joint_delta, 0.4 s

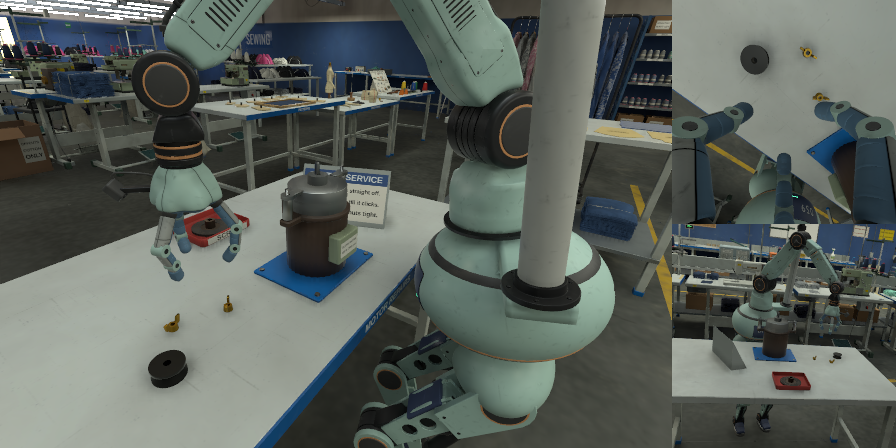R joints -36 25 105 -8 43 129, 371 281 178, 0 -1 -100, 4 -100 1, 74, tips 0 -45 146, 39 22 146, -39 23 146. Torso joints 241. Base. Camera 18 650 467, 29 -85 -44, -94 -34 3

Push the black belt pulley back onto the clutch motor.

R465635404489461546501t500500500i500501500m500500500 B500500500
